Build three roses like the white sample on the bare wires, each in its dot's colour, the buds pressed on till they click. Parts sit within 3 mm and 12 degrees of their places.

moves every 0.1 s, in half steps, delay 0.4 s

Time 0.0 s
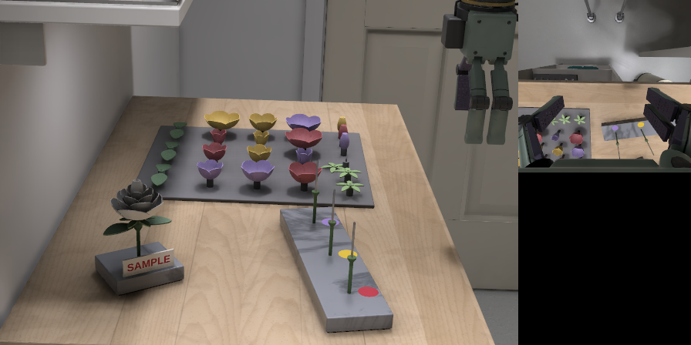C522 R568585503500600500499500400120e613546428

hold
R494494508500498500500
R483482521500496500500
R468474540500484504500
R455472556500466510500e450480544
R451480564503448514500e440496545
R455492558505440516500e448504539
R459498554507434516500e458506532
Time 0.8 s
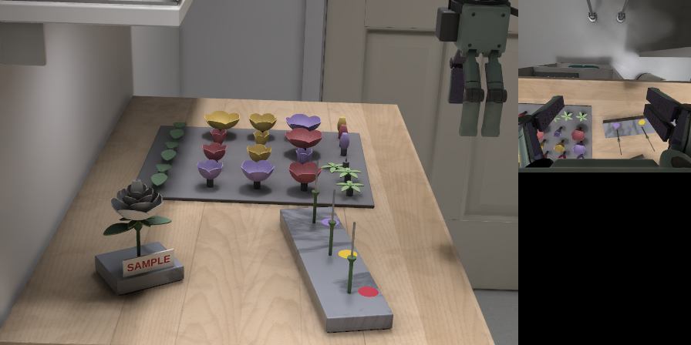C522 R564582507499600500504500400120e610543432

R459500554511432517500e456510534
R459502554513432517500e458512532
R458502552513432517500e456514536
R458502552515434517500e462508538
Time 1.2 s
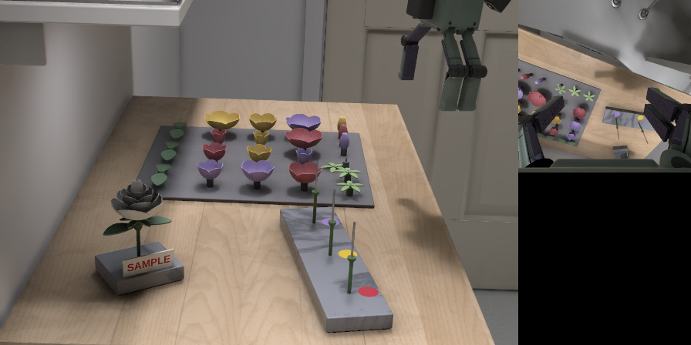C522 R555580519489599500545505411120e598543441

R459500554517436517500e462510538
R460500552519436517500e470502538
R462502550521438517500e470508538
R468500542519448515500e471514531
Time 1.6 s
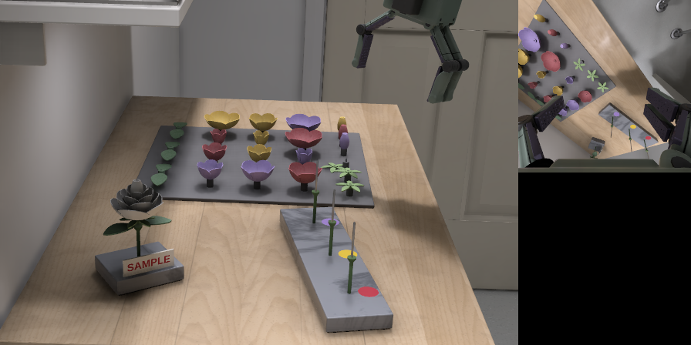C522 R546580531477597500580519443120e589545449

R476500533517460511500e479510525
R485500519510478506500
R494500506504492504500
hold
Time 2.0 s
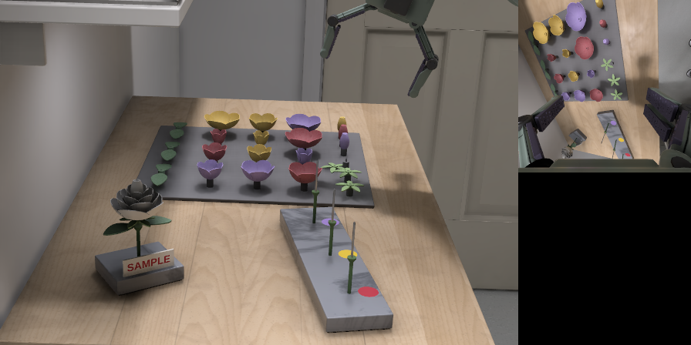C522 R538580541465594501593534486120e582546457

R500500500500500500500
hold
hold
B503497500
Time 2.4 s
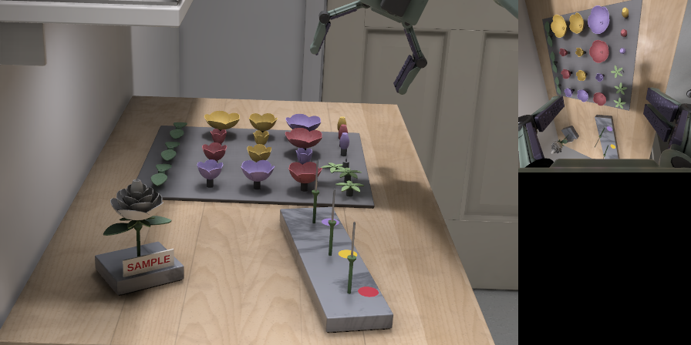C522 R536580544462593501593538497120e581547458

B509491500
B518482500
B526474500
B533467500
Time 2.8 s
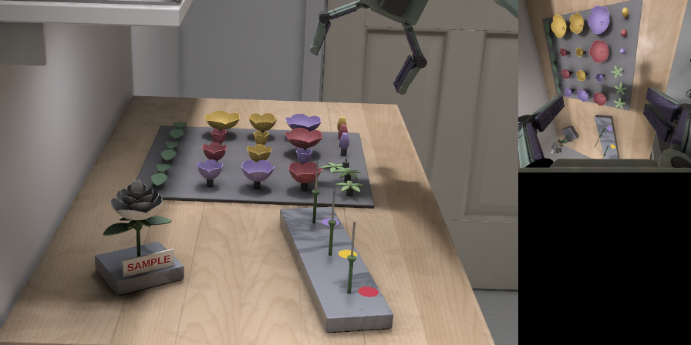C522 R536580544463593501593537497120e581547459

B536464500
B537462500
B536464500
B531469500
